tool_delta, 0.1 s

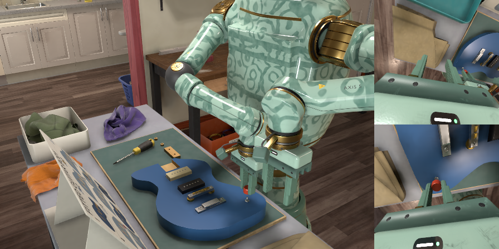R 156 631 853, 0 100 0, -51 0 86, 23. L 176 469 614, 0 100 0, -59 0 81, 46. Base. Camera 733, -1 44 90, 100 3 0

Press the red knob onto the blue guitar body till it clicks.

R500501506500500500477 B500500500
